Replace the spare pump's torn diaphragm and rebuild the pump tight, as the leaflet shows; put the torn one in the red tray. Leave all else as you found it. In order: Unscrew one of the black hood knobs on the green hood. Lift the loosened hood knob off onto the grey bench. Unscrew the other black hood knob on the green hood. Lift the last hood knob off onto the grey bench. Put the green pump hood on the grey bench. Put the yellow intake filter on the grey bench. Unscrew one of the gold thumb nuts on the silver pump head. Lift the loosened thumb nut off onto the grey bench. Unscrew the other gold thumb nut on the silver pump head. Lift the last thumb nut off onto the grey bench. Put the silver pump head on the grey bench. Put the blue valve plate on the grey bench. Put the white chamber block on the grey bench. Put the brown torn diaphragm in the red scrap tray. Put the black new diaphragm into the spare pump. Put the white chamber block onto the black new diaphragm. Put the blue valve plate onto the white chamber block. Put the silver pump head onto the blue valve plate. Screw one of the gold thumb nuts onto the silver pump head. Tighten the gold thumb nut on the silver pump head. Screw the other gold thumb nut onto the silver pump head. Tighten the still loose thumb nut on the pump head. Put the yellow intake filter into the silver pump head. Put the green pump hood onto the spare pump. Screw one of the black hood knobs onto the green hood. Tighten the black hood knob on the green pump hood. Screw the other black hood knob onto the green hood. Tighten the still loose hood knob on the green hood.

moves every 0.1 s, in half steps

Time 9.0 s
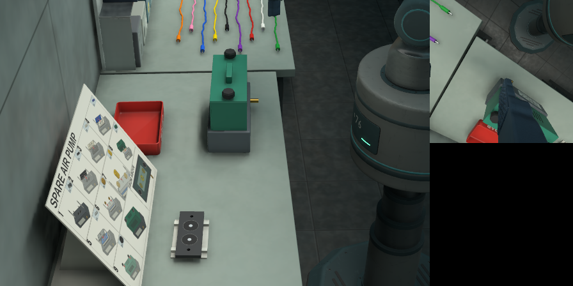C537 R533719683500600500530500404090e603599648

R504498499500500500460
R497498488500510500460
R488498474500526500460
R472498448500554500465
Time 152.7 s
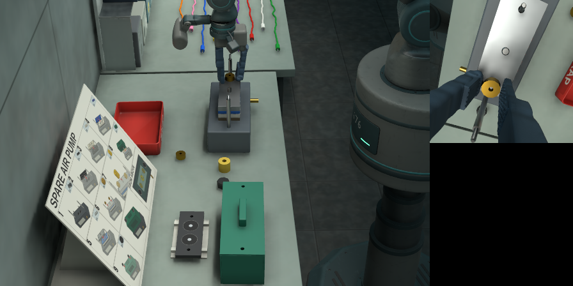C537 R500754657500600500400500507029e562617648

R506498513500622500500
R510498512500622500500
R512498511500620500500
R512496507502602499500
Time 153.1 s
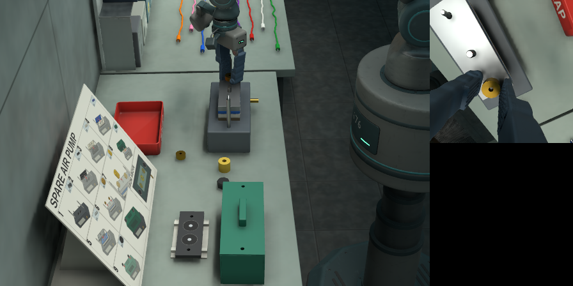C537 R501754660500600500441500581029e562617649

R511498503502578499500
R508498498502544499500
R505498494500516500471
R503496495500502500500
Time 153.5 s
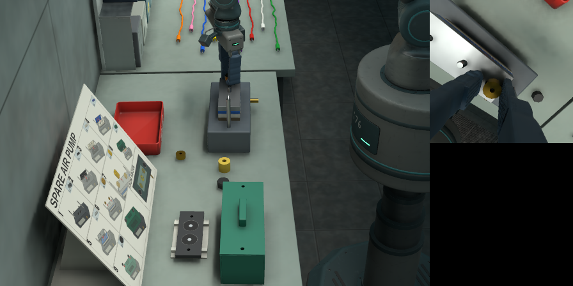C537 R502754660500600500465500594029e563617649

hold
hold
hold
hold
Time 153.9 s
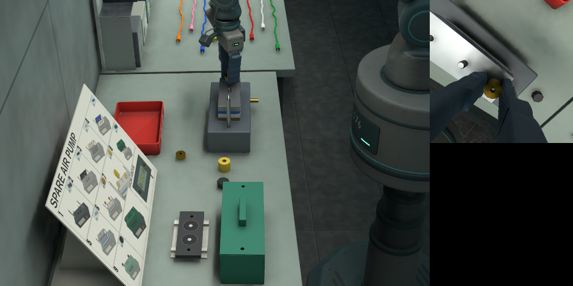C537 R502754660500600501465499594023e563616649

R502498499500494500500
R499498498500466500500
R496498495500432500500
R496498493498402501500
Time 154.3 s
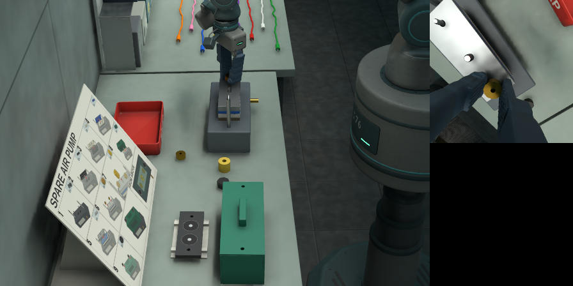C537 R501754659500600501437499577023e563617649

R495498491498386501500
R497498488500378500500
R499498488499376498500
R500498487499378498500
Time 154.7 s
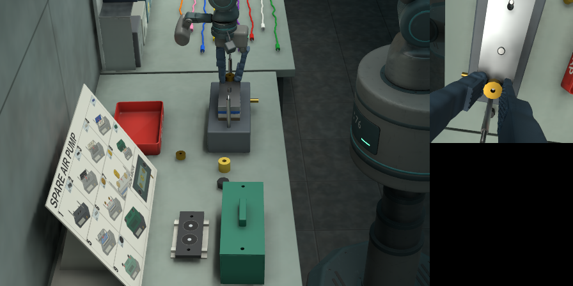C537 R500754657500600501400500501023e562617648

R504498486499378498500
R507498488499376498500
R509498489499376498500
R510498491499376498500
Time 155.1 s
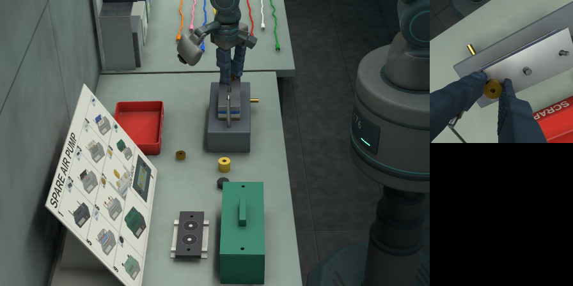C537 R501754655499600501436500423023e563616647

R512498492499376498500
R513498496499378498500
R514498498501378498500
R513498500501376498500
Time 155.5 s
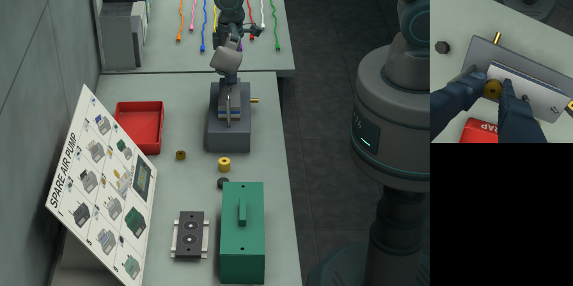C537 R504754654499600500519500402023e564615646

R513498502501376498500
R512498505501378498500
R510498507502378499500
R509498508502376499500
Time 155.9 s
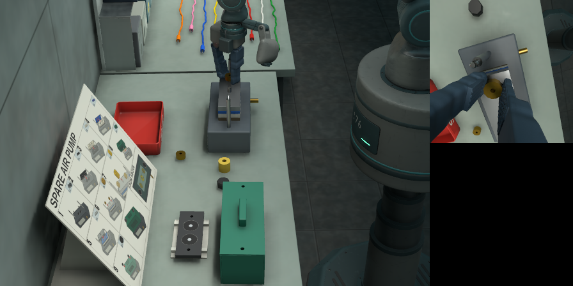C537 R506754656499600500588500453023e565615647

R507498508502376499500
R503498510502376499500
R501498510502376499500
R498498509502376499500
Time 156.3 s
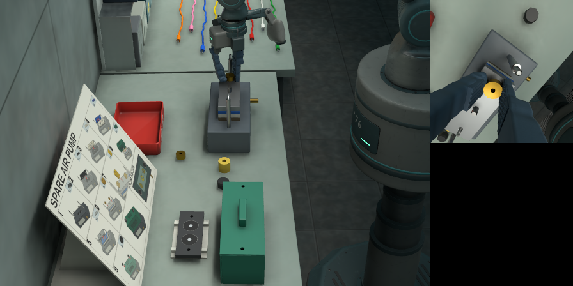C537 R506754658500600500592500539023e565615648

R496498507502380499500
R495498506502392499500
R497498503502412499500
R498498501500448500500
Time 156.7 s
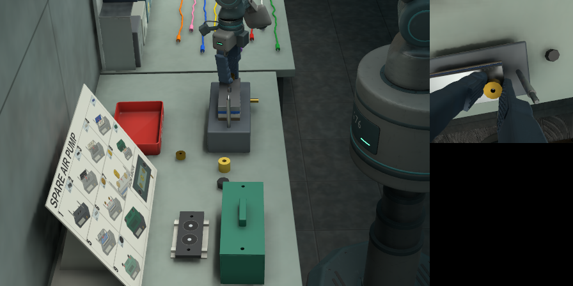C537 R504754660500600500544500590023e564615649

R502498499500480500500
hold
hold
R503498497500500500510
R503498497500500500506
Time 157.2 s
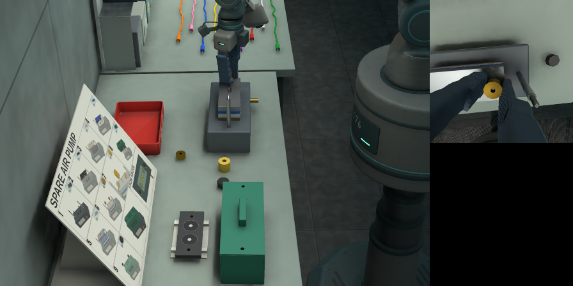C537 R504754660500600500541500591023e564616649

hold
hold
hold
hold
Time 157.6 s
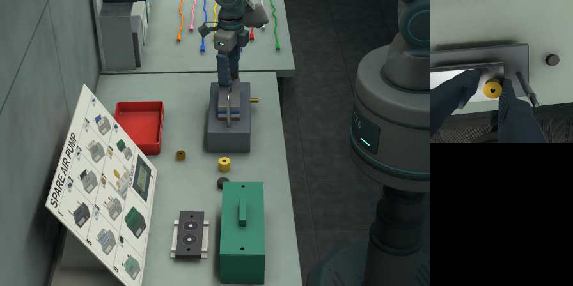C537 R504754660500600500541500591033e564616649

R504498499501504502500
R506498498501522502500
R508498500500546500500
R512496497500580500500
